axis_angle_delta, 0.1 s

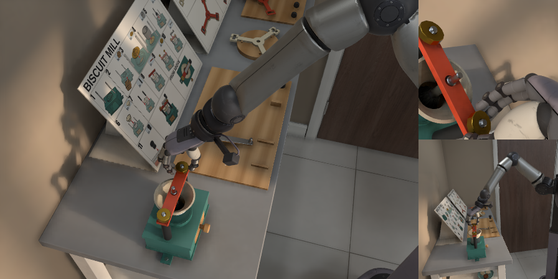R 462 -479 167, 1 0 -100, 87 -50 1, 27, tips 13 19 105, 20 58 106, 5 59 105, -9 34 55. Base. Camera 668 -31 893, -32 -52 -79, -85 53 -1

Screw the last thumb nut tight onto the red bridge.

position: -0.1 0.0 0.0; rotation: 0.02 0.01 -1.00 2.5; gripper: 1.9; thumb: 0.0 0.3 0.0; index: 0.0 -0.6 0.0; middle: 0.0 -0.4 0.1; ring: 0.0 0.0 0.0
base: 0.0 0.0 0.0
